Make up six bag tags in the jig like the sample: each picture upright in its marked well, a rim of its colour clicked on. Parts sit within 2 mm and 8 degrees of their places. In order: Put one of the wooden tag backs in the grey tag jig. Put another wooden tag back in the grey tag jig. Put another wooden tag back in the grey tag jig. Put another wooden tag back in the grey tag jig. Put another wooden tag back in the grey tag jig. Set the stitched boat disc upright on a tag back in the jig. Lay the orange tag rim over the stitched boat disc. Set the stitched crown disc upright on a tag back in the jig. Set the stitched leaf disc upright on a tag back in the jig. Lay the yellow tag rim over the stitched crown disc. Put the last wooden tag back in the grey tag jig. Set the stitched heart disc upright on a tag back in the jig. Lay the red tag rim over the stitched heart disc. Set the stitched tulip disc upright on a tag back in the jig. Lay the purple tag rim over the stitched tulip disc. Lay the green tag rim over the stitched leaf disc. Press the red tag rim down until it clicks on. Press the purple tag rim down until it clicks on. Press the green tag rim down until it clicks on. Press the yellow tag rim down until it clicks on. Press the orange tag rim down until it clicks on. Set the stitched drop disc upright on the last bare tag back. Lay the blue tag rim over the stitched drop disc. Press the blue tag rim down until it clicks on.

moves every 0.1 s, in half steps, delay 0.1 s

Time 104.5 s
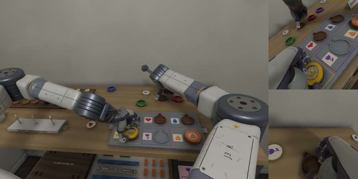C530 R530613415482597518571500571033t516514609i516580610m506544574r490540566l479539560e556562312 L491609350521597488451500413032t516485609i515420609m506456566r490459559l478459554e389554361

L500504500
R502504499
L500500500
hold
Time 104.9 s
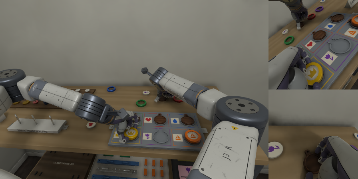C530 R530615415482597518571500571033t516514609i516580610m506544574r490540566l479539560e556563312 L491610349521597488451500413032t516485609i515420609m506456566r490459559l478459554e389554361

Rt500505497i500495498 Lt500498500i501503500
Ri501495498 L500498500t500499500i500501500
L500496500t500501502i500499502
Rt500500499i500500499 L500486500t499502503i499498503
Rt500502499i500497498m500500498r500500498l500500499 L498476501e501480497
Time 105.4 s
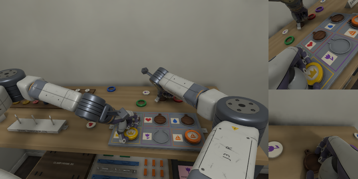C530 R530615415482597518571500571029t516517607i516578608m506544574r490540566l479539560e556563312 L491609350521597488451500413034t515487610i515419611m506456566r490459559l478459554e389554361

Rm500500497r500500497l500500497 L491470504500494500500t500501501e497476497
Rt500503500i501495499m500500497 L481470506500486500500m500500503r500500502l500500502e486474497
Rm500500497r500500497l500500497 L468480512500480500500m500500505
R498498501m500500497r500500497 L457492517500474500500m500500506
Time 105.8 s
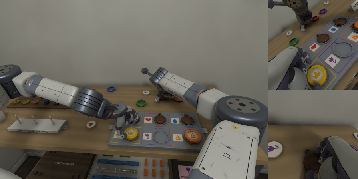C530 R530615415482597518571500571029t517517607i516578608m507544571r491540563l479539557e556563312 L488603351522597490457500410036t515488611i515418613m506456568r490459560l478459555e387549360

R498486501i500496499m500500497l500501498 L452498521500472500500r500500502l500500502
R498472496 L452500519500472500500m500500503r500500502
R497456479500502500500m500500498r499501498l500501498 L452500519500472500500r500500502
R494446457500504500500e526466475 L453500518500472500500r500500502l500500501
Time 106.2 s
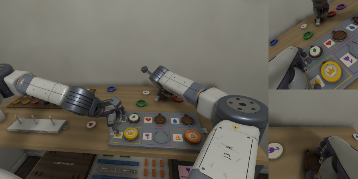C530 R530611414482597518571500571029t516517607i516577608m507544568r491540561l479540555e557560311 L478603355524597494476500403036t515488611i515418613m506456574r490459563l478459557e380549359

R488458429500506500500 L453500518500472500500r500500502
R484476404498508501500 L452500519500470500500e478494494
R482492394498508501500 L453500518500470500500r500501501l501501501e476494495
R483498392498508501500 L453500518500472500500r500501501e478496494
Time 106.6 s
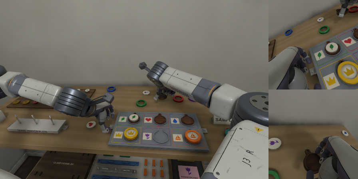C530 R527603398483597519574500567029t516517607i516577608m507544567r490541559l478540553e566556302 L468603359525597500497500400036t515488611i515418613m506456574r490459565l478459558e375549358

R483502392498508501500 L453502518500472500500
R481502392498510501500 L452502519500472500500l500501501
R481502392498510501500 L452500519500472500500
R481502392498508501500e525498458 L452500519500472500500
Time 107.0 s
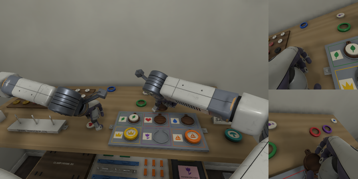C530 R523603375484597521579500562029t516517607i516577608m507544567r490541559l478540553e573556292 L458603363525597505518500402036t515488611i515418613m506456574r490460566l478461559e369549357

R481504392498508501500e521496463 L453506518500472500500
R482508394498508501500e518500466 L455516517500472500500l501500500
R486518412498508501500e515506474 L462524517500476500500
R490526437e508508483 L473528512500482500500
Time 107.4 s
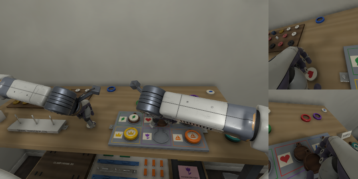C530 R520604353485596522582500557029t516517607i516577608m507544567r490541559l478540553e577556285 L448605367525596510537500407036t515488611i515418613m506456574r490460566l479461559e365551356

R494522466497502499500 L485520506
hold
L500500500
hold
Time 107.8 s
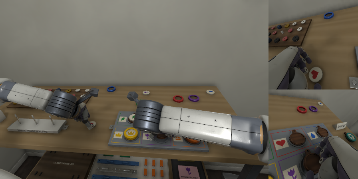C530 R519607347486597521583500556029t516517607i516577608m507544567r490541559l478540553e578557284 L445608369524596511543500410036t515488611i515418613m506456574r490460566l479461559e364553356

R500502500 Lt501495495i502505495
R500510500501498502500 L501506506
R498518501 L499514512i501505496
R501518502503498501500 L499522507t500499500i499499500e500504500
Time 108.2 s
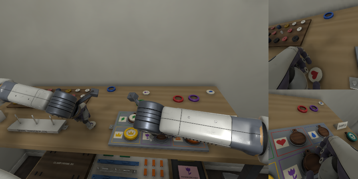C530 R519609347485597521583500556029t516517607i516577608m507544567r490541559l478540553e578558283 L445609370524596511543500410029t516483607i516423608m506456574r490460566l479461559e364554356

R499514503t499504498r500501500 L499526503t500497499i500503499m500500499r500500499l500500499
R500512500500500500500 L500524500t500498500i500502500m500500501r500500501l500500501
R500508500 L500518500t500498499i500503499m500500499r500500499l500499500
R500504500 L500510500m500500501r500500501l500500501
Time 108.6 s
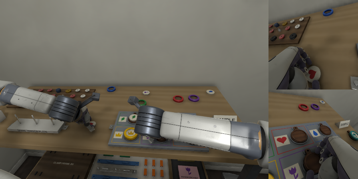C530 R518611347485596522582500557029t516518607i516578608m507544567r490542559l478540553e578559283 L445614370524596511543500410025t516481606i516425608m506456574r490460566l479461560e364556356

hold
Lt500501500
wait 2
R500498500
R500494500497500499500
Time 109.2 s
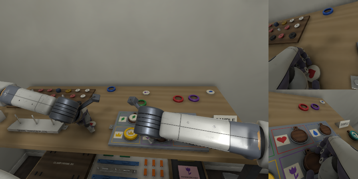C530 R518611347485596522582500557028t516518607i516578608m507544567r490542559l478540553e578559284 L445615370524596511543500410026t516481606i516426607m506456575r490460566l478461560e364556356

hold
R500500500497500499500
R499506498
R500508500
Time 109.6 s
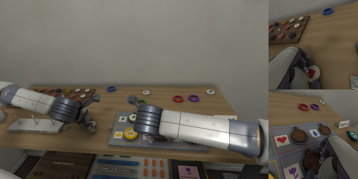C530 R518611347486597520582500557028t516518607i516579608m507544567r490542559l478540553e578559284 L445615370524596511543500410026t516481606i516426607m506456575r490460566l478461560e364556356

hold
hold
R500500500t499501499i501496499 Lt501496500i501505500
R500498500t499500500i500499500
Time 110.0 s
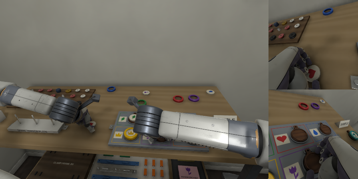C530 R518612347486597520582500557028t516518607i516579608m507544567r490542559l478540553e578559284 L445615370524596511543500410024t516481606i516427607m506456575r490460566l478461560e364556356

R500488500t500499500i500501502
R501476502t500497502i499503505 L500498500t500501500i500501500
R505462511500494500500t500495505i499504506m500500501r500500501l500500501 L500488500t499498499i500503499m500500497r500500498l501499498
R513456525500486500500i499502502m500500504r500499503l500499502 L503474501500502500500r500500497l501500497
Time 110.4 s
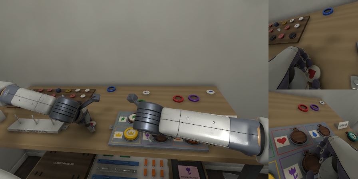C530 R519607348485597520581500558033t516515609i515582613m507544567r490542559l478540553e578558284 L445614370524596511543500410023t517480607i517429608m506456574r490460566l479461560e364555356

R522470541500480500500t499497503m500500505r500499505l501498503 L515456500500514500500t500497499m500500497l501500497
R530488553502474499500m500500505l501498503e512492473 L532446499500528500500t500497499i500504499m500500497r500500497l500500497
R533498560502472499500m500500504r500499503 L553456501500544500500m500500497r500500497
R534500562503472501500r500500502l500500502 L571474502500556500500i501505499m500500497r500500497l500499498
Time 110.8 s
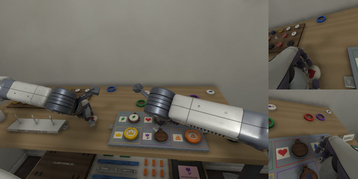C530 R524603358482597517570500571036t515512612i515582612m507544573r490541564l479538557e580556279 L451604370525597507525500403022t517479607i517428608m506456570r490460562l479461556e364550356

R532502563501472502500r500500502 L580490502500562500500e515494504
R532500563500472500500 L582496503500564500500m500500497r500499498l500499498e518496505
R532500563502472499500l500501501 L581500501500564500500e518502507
R531500561502472499500 L580500502499564498500
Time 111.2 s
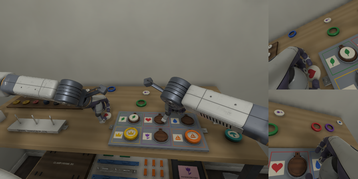C530 R531603371479597513554500584036t515512612i515582612m507544574r490541566l478539559e580557278 L468603370525597494479500402022t517479607i517428608m506456566r490459559l478459554e368550357

R531500561503472501500 L581500501499564498500
R531500561501472502500 L581502501499562498500
R533500560500472500500e490498522 L581502501499562498500
R533500560502472499500e488498527 L581502501499564498500e530506509
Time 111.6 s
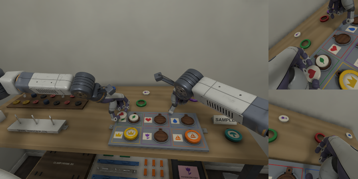C530 R537603383476597508535501594036t515512612i515582612m507544574r490541566l478539559e579557282 L485603370519597483438499422022t517479607i517428608m506456566r490459559l478459553e377552359

R534500562502472499500e484502533 L581500501501564497500e566516511
R531502561502472499500 L584502502500564500500e583528510
R531500561502472499500 L586502502500562500500
R533502560502470499500 L583502501499562498500
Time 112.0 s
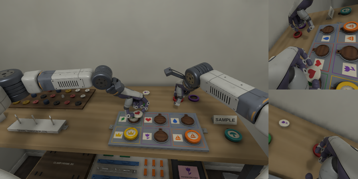C530 R544603396474597503515500599036t515512612i515582612m507544574r490541566l478539559e574559290 L502603370510597476409499458022t517479607i517428608m506456566r490459559l478459553e393557361

R533506560500472500500 L581500500501562497500
R530510559500474500500 L577504501502562499500
R526520550502478499500 L564512501502552499500
R521528537502482499500 L548520501500538500500
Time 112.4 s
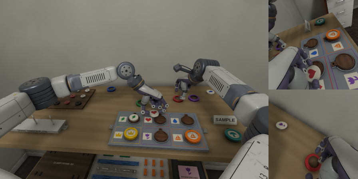C530 R550606408473596498495500600036t515512612i515582612m507544574r490541566l478539559e565563303 L518604369499596473400499500022t517479607i517428608m506456566r490459559l478459553e418564357

R512520519501490497500 L524516500502522499500
hold
hold
hold
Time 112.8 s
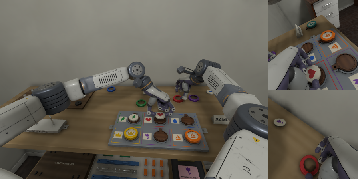C530 R551608410474597497491500600036t515512612i515582612m507544574r490541566l478539559e562565306 L521606369497597474400500510022t517479607i517428608m506456566r490459559l478459553e424566355

L501500502
hold
hold
R500500500
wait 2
